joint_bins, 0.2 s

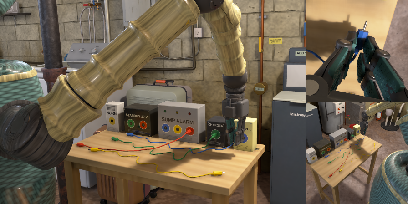R joints 139 29 17 99 -44 -51 20, 773 -327 72, 2 0 -100, 8 -100 0, 13. Torso joints 522. Camera -329 -994 507, 70 68 -22, 69 -72 -5

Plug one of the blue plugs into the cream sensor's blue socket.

123 130 133 122 125 126 108 1 128
